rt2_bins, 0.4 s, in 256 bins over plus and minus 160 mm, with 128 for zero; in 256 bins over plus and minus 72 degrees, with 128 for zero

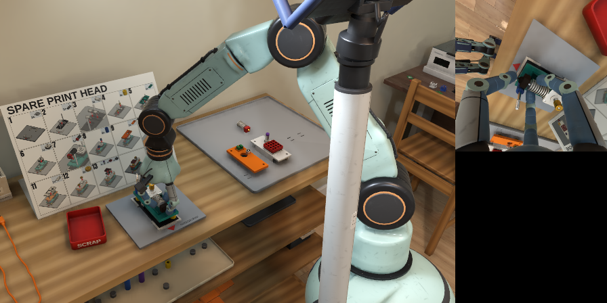R 372 294 78, 0 0 -100, 100 -1 0, 33, tips 0 -35 146, 16 9 148, -17 9 148. Base. Camera -354 725 826, 61 -54 -57, -63 -77 6

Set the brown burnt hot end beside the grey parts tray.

0 128 128 138 128 128 128 223 128 128 128 128 128 128 128 128 128 128 128 128
